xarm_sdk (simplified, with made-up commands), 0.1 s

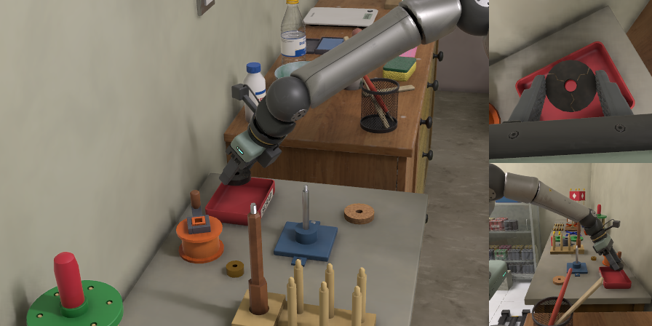R 694 -67 839, 54 -23 -81, -39 -92 0, 54. Camera 293 1104 1518, 27 -84 -47, -96 -28 -5
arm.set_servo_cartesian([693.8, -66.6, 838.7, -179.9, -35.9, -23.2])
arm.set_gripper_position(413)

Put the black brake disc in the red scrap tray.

arm.set_servo_cartesian([694.9, -67.1, 827.8, -179.8, -35.8, -23.6])
arm.set_gripper_position(375)
